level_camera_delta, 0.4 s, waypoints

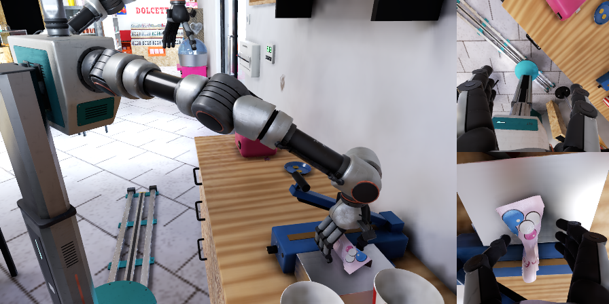R 287 540 600, -1 100 4, -98 0 -17, 77, tips 0 -48 145, 23 47 147, 0 46 147, -23 47 147. L -192 111 1288, 0 100 0, 76 0 -65, 126, tips 0 76 145, 23 -74 147, 0 -74 147, -23 -74 147. Base. Camera 1536, 0 41 91, 100 0 0

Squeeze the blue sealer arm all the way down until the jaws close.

R500412480500500500501t500500500i500500500m500500500r500500500 L500500500 B500500500
